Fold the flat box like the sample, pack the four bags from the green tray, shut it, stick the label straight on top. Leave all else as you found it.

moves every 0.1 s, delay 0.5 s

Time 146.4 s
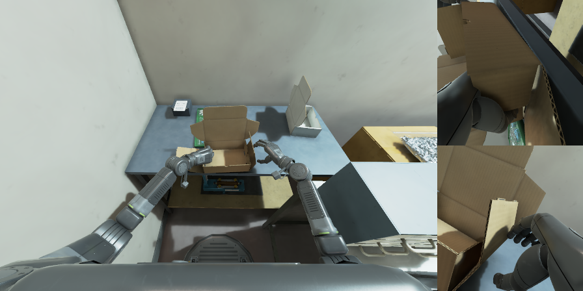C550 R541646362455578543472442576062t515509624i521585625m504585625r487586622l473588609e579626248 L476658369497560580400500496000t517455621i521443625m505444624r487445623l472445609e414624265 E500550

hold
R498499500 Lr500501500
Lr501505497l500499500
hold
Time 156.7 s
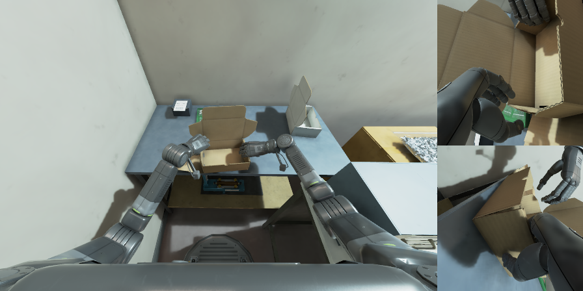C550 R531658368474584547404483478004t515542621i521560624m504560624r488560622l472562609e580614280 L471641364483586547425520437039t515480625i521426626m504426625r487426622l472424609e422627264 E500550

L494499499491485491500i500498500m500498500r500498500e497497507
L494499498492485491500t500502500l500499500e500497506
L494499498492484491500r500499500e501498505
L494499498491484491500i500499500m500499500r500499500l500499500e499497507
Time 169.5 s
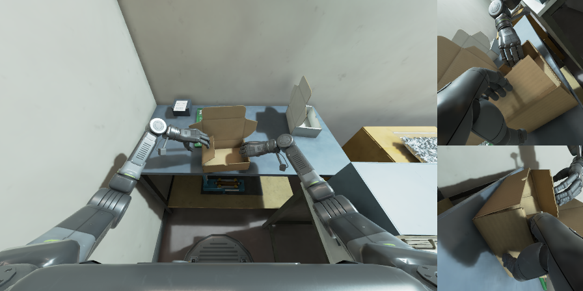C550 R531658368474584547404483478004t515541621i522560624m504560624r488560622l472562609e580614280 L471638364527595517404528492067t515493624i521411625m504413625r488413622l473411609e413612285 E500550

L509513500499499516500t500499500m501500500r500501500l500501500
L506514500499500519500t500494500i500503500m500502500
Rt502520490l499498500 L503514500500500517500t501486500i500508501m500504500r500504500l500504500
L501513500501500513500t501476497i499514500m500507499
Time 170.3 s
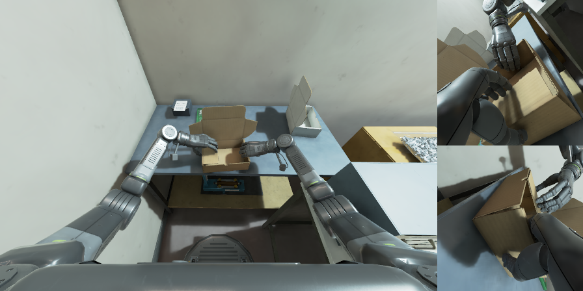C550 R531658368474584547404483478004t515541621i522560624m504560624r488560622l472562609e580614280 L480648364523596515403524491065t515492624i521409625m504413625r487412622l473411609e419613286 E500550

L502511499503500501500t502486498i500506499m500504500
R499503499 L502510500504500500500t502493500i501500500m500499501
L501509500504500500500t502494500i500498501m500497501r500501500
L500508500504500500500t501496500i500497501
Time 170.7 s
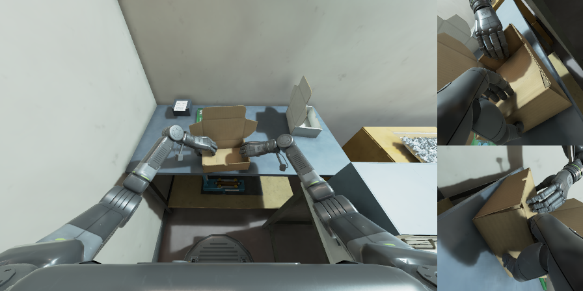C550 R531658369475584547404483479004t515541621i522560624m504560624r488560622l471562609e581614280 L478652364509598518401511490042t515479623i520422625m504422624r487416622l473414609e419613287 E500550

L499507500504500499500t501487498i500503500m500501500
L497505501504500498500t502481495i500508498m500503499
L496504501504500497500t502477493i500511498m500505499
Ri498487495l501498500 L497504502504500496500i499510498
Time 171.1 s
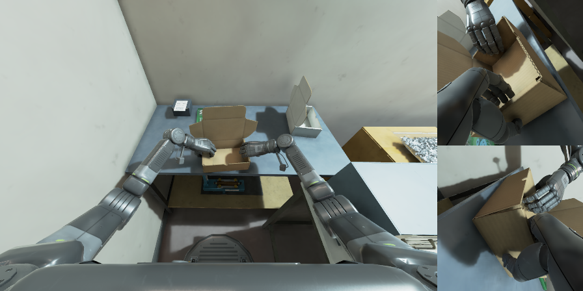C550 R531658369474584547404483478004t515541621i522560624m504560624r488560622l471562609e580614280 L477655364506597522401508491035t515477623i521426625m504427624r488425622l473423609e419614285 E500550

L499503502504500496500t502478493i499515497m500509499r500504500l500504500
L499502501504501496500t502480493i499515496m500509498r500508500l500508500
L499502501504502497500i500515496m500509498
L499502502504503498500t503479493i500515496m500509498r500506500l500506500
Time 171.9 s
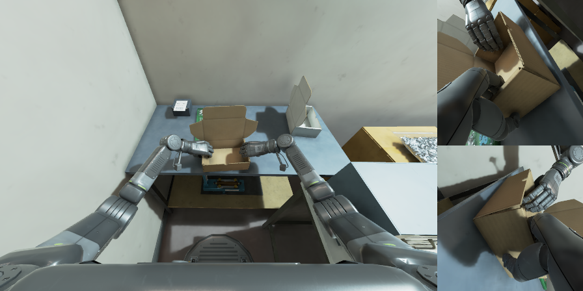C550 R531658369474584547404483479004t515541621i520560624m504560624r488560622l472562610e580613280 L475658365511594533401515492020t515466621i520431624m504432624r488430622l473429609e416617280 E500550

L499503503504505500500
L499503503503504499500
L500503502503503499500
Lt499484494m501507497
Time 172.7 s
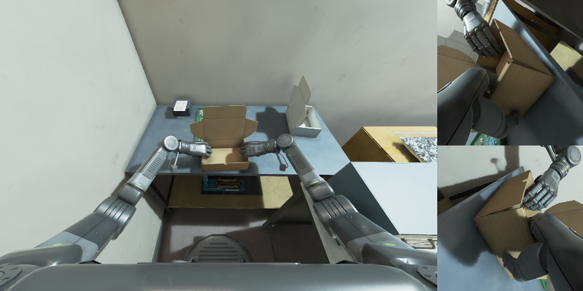C550 R531658369475585547404483479004t515541621i520560624m504560624r488559622l472561610e580614280 L474658367517590541401516505014t517463621i521433624m504434625r487436621l473433609e415617280 E500550

L500498501503504491500
hold
Lt498482493i499511497m501507497r500501500l500502500
hold
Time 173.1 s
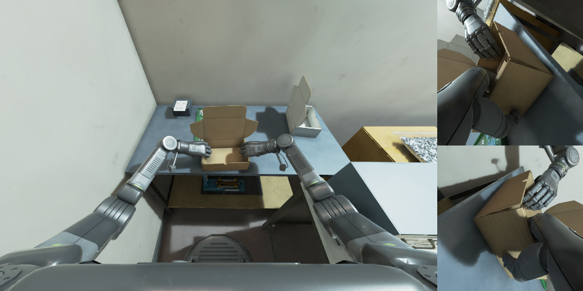C550 R531658369475585547404483479004t515541621i520560624m504560624r488559622l472561610e580614280 L474658367522588542402520509012t517462621i521434624m504435624r487436621l473433609e415617280 E500550

hold
hold
L502499500499499502500
Rt503520491l499499499 L503500500498497506500
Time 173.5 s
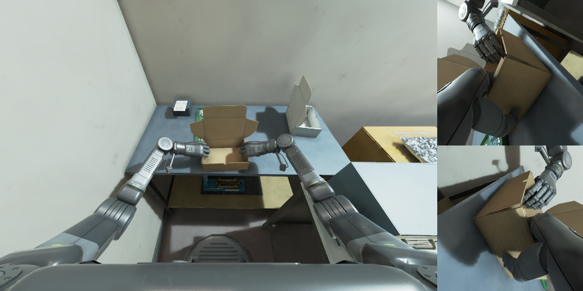C550 R531658369475585547404483479004t515541621i520560624m504560624r488559622l472561610e580614280 L473658367530585543405528513008t516461621i521439623m504439623r487438620l473436609e416617279 E500550

L504501500498497507500
L504501500498498506500
L503501500499500501500
L502501500501502495500
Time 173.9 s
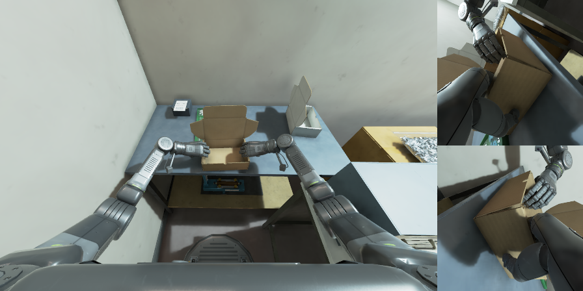C550 R531658369475585547404483479004t515541621i520560624m504560624r488559622l472561610e580614280 L473658367528586543404525512006t516461621i521440624m505440623r487438620l473437609e415617280 E500550

L501500499503504491500
L500499499504505489500t498484494i500508497m500506497r500501500
L501498500503504492500t499482493i500510497m500508497l500502500
hold
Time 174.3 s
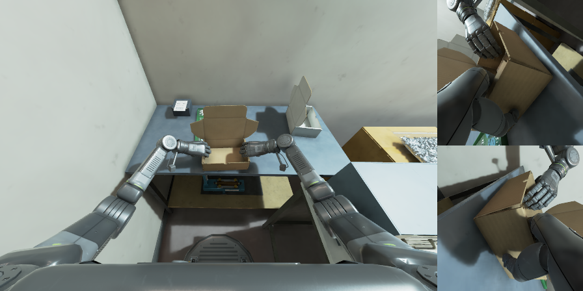C550 R531658369475585547404483479004t515541621i520560624m504560624r488559622l471561609e580614280 L473658367519589541402518508006t516461621i521440624m505440623r487438620l473437609e415616281 E500550

Rl501499500 Lt499480492i500509497r500501500
L501499499i499508497
hold
hold
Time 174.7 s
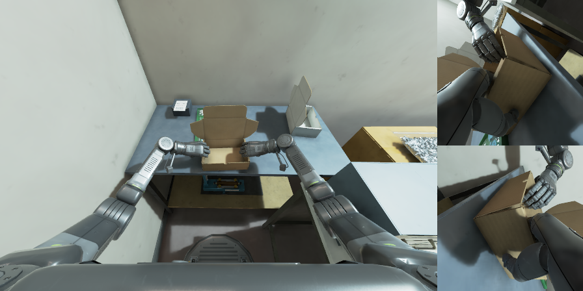C550 R531658369475585547404483479004t515541621i520560624m504560624r488559622l471561609e580613280 L473658367530585543405527513005t515461622i521441623m505442623r487439620l473437609e415617279 E500550

L502500498506500500500
L502501498512499502500
L502502497515499503500
L502503497514499503500
L502507498510499502500
L502511498505499501500
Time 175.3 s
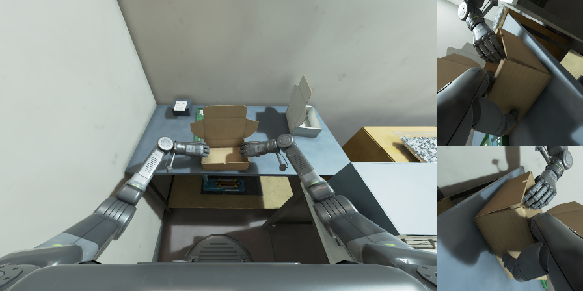C550 R531658369475585547404483479004t515541621i520560624m504560624r488559622l471561609e580614280 L473658367530585543405527513005t515462622i520442623m505442623r487440620l472438609e415617279 E500550

L502515499502500501500
L502518499501500501500t504477489i500509497m500504499r500501500l500501500
L502518499
L502517499
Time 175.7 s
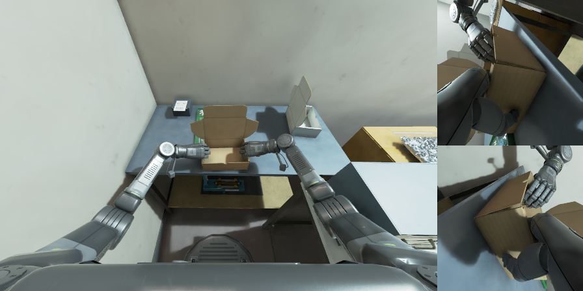C550 R531658369475585547404483479004t515541621i520560624m504560624r488559622l471561609e580614280 L474658367523578559403519513005t515461622i520442623m505442623r487440620l472438609e414621273 E500550

L502509499
L502502499500501501500
L502501500497501501500
L502501500494501500500
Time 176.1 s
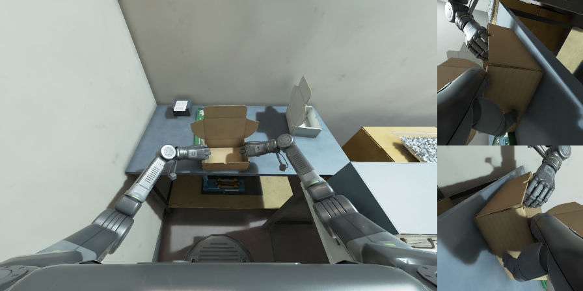C550 R532658369475585547404483479004t515541621i519560624m504560624r488559622l471561609e580614281 L474659368521577561402518511004t514460621i520442623m504441624r487440620l472438609e415621273 E500550

L502501500491501499500
L503501501490500499500
Li500510496l500502500
hold
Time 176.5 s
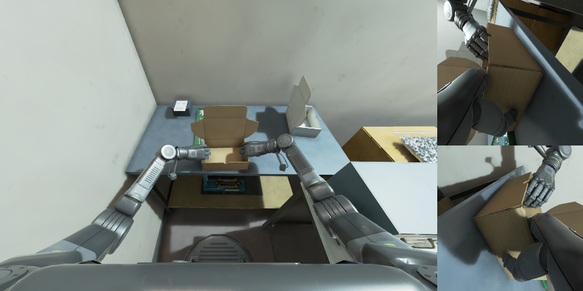C550 R531658369475585547404483479004t515541621i519560624m504560624r488559622l471561609e580614280 L473658367520578560402516511004t514460621i520441624m504441624r487440621l472438609e414620273 E500550

L502502499m500505498
hold
hold
R493503494 L497502495499501500500
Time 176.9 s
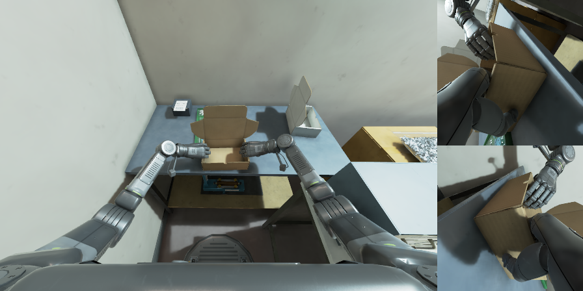C550 R531658369475585547404483479004t515541621i519560624m504560624r488559622l471561609e580614280 L473658367520584550402518510004t514460621i520441624m504441624r487440621l472438609e415619277 E500550

R488503488499500501500 L493502491499502500500
R484503484499501502500 L489502488
R483503483 L488502488499502499500
R484503483500501501500 L488502488499502499500
R485503484 L489502489
R489503488 L493502492499501500500
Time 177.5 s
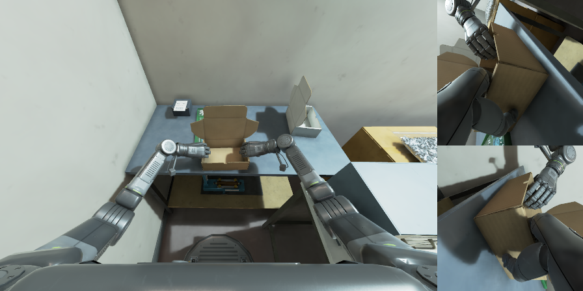C550 R530658367475585547404483480004t515541621i519560624m504560624r488559622l471561609e580614278 L472658366520584550402517510004t514460621i521441624m504441624r487440621l472439609e413619275 E500550

hold
R496503497
Rt503521490i501488496r500497499
hold
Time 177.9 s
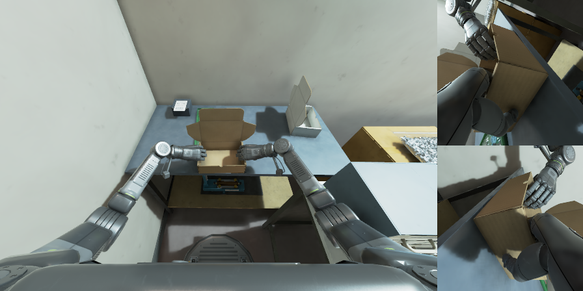C550 R525658362476585548403483482004t515541621i519559624m504560624r488559622l471561609e581617273 L467658362522584549402518513004t514460621i521441624m504441624r487440621l472439609e409619272 E500550

hold
Re485508496
Re475514494
Re470515493
Re469513495 L501502499
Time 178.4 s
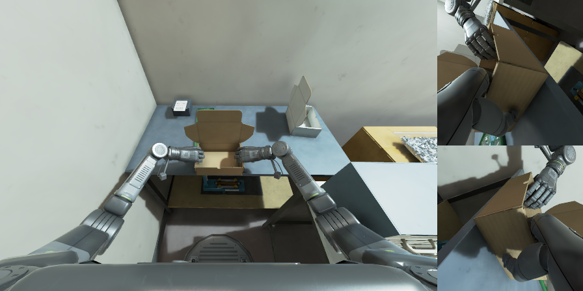C550 R524658360477585548403483482004t515541621i521559624m504560624r488559622l471561609e581618272 L466658361522584549402518513004t514460621i521441624m504441624r487440621l472439609e408619271 E500550

Re468510496
Re471508497
hold
hold
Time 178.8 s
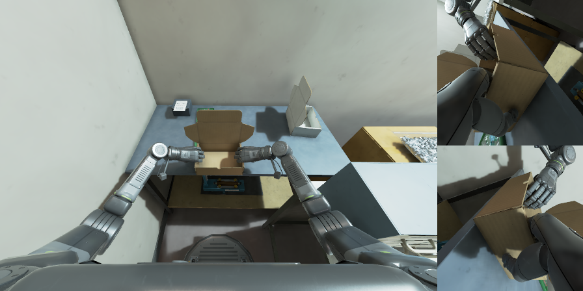C550 R524658361477584548403483482004t515541621i521559624m504559624r488559622l471561609e574622270 L466658361522584549402518513004t514460621i521441624m504441624r487440621l472439609e408619271 E500550

hold
B499502494
B499507479
B498513461
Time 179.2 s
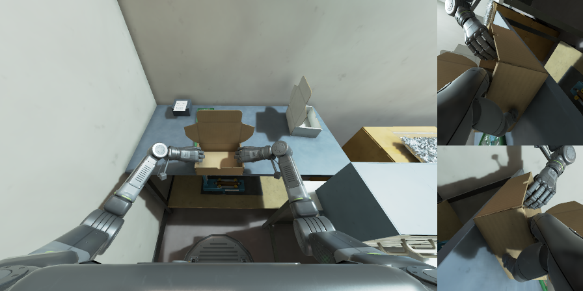C550 R524658361477584548403483482004t515541621i521559624m504559624r488559622l471561609e564625269 L466658361522584549402518513004t514460621i521441624m504441624r487440621l472439609e408619271 E500550

B497517447
Lt503478490l499501500 B497520438
B497521436
B497520440
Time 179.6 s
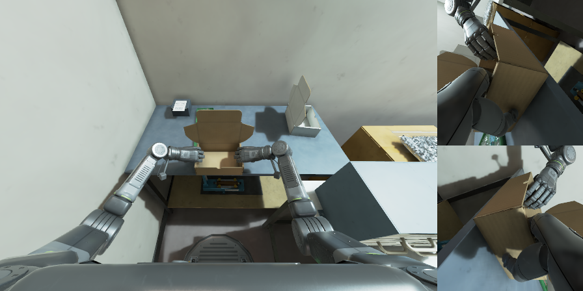C550 R523658360476585548403483482004t515541621i521560624m504560624r488559622l471561609e563625269 L466658361522585549402517513004t515460621i521441624m504441624r487440621l472439609e407619271 E500550

B498517449
B499512463
B499506481
B503504491
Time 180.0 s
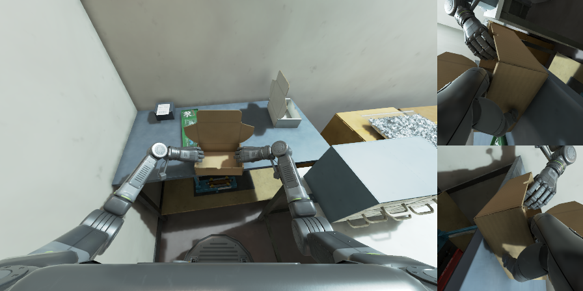C550 R524658361477585548403483482004t515541621i521560625m504560624r488559622l471561609e564625270 L466658361522585549402517513004t514460621i521441624m504441624r487440621l472439610e408619272 E500550

B513508488
B526516478
Ll501501499 B537524468
B545530461
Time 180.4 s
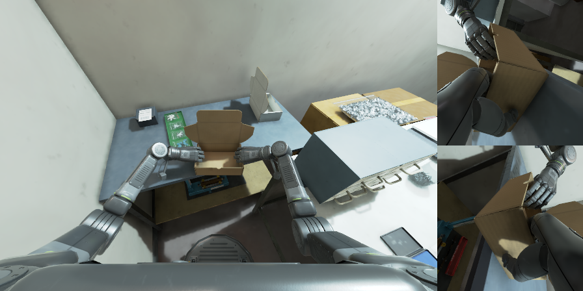C550 R524658360477585548403483482004t515541621i521560625m504560624r488559622l471561609e565625269 L467658361522585549402518513004t514460621i521441624m504441624r487440621l472439610e409619271 E500550

Lt502478490 B547531458
Ll500502500 B546530459
Lt503476489i499512495m500506498l500501500 B540526465
B531520472
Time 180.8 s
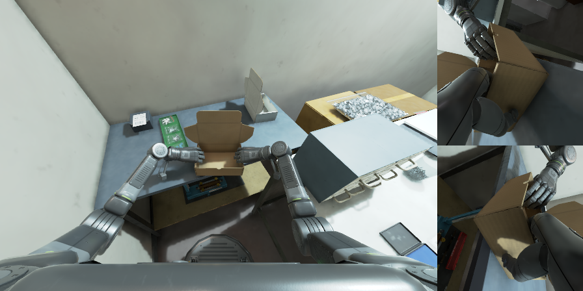C549 R523658361476584548403483482004t515541621i521559624m504559624r488559622l472561609e562625272 L465658362521585549402517513004t514460621i521441624m504441624r487440621l472439609e407619274 E500550

B518511483
B507504494
hold
hold
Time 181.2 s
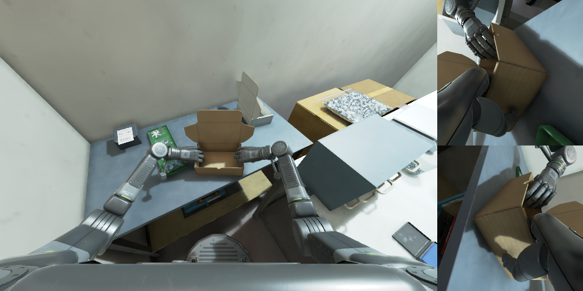C550 R525658360477585548403484482004t515541621i521560625m504559624r488559622l472561609e565625269 L467658361522585549403518513004t514460621i521441624m504441624r487440621l472438609e409619271 E500550

hold
hold
hold
R497503502497499501500t502519491i499489495m500498499r500498499 L503501503498501499500t503478491i500511496l500502500
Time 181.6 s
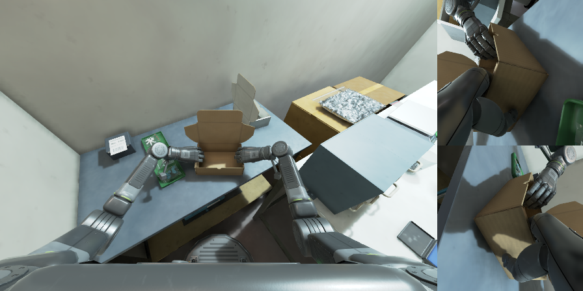C550 R524658360477585548403483482004t515541621i521560625m504559624r488559622l471561609e565625268 L466658360522585549402517513004t514460621i520441624m504441624r487440621l472438609e409619271 E500550

R497502506495499501500t501513495i500492497m500499500r500499500e503494512 L504501506495503500500t502485494i500508497m501504498l500501500
R496502509494499501500t500505498i500497499e505491516 L505501509494504500500t501495498i500503499m500501499r500501500
R496500509493500501500t500499500i500501500m500501500r500501500l500501500e505490516 L506499508494503500500t500500499i500499500m500499500r500499500l500499500
R497494506491501499500i500502500m500502500r500502500l500502500 L505493505491501501500r500498500l500498500
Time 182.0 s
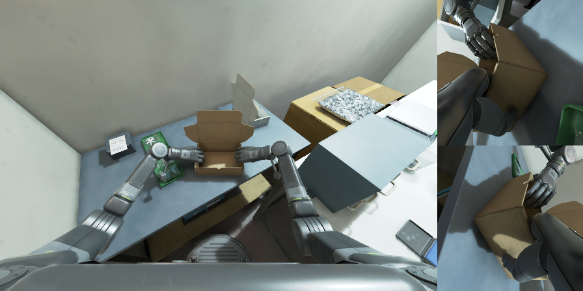C550 R524658360477585548403483482004t515541621i521559624m504559624r488559622l471561609e564625269 L466658361522585549402517513004t514460621i520441624m504441624r487440621l472438609e408619271 E500550

R497487502489502497500i500501500m500501500r500501500 L504486502488499503500t500498499
R498479499487504495500t500502499i500502500m500502500r500502500l500502500 L502478499487497505500t500498499i500498500m500498500r500498500l500498500
R499473497485505494500t500501499i500504500m500504500r500504500l500503500 L500473496486496507500t500500499i500496500m500496500r500496500l500496500
R500471496485505494500t500494501i500505501m500506501r500508500l500508500 L499471495485495507500t501506501i500494501m500493501r500495501l500493500
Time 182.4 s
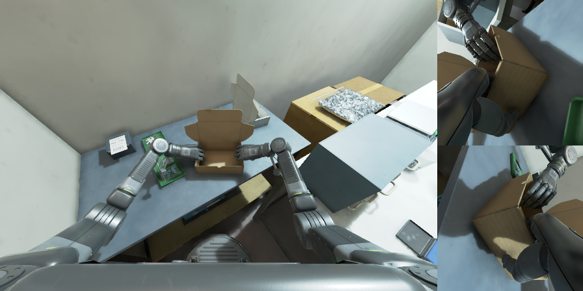C550 R524658363477588542403483484006t515538621i521560624m504559624r488558622l472560609e566622275 L467658363523588542403518516007t514463622i520441624m504441624r487440620l472439609e410616277 E500550

R500472496485505494500t500492502m500504501 L499472496485495507500t501507501m500495501
R502475497486505493500t500490502i500504501m500504501r500506500l501506500 L498475497485495507500t501509502i501496501m500495501r500496501l500495500
R503479497487504494500r500503500 L496478498487496506500i501497501
R509488498492502497500 L491487498492498504500
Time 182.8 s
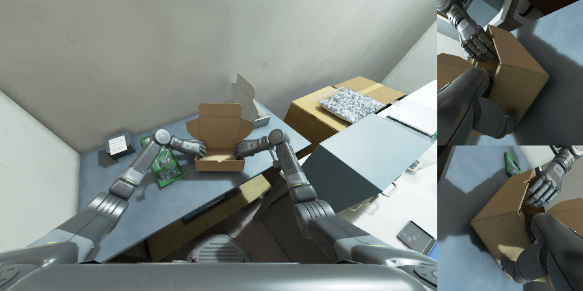C550 R524652362485595526401487491012t515535622i521562624m504562624r488561622l472563609e567618280 L467652362516595526401513510012t513465622i520438624m504439624r487437620l472436609e410612283 E500550

R513497498497501499500i500501500m500501500 L487497498r500499500
R510509498i500501500 L489510498
R506517498 L493518499
R505516500i500496499r500497499 L495516500
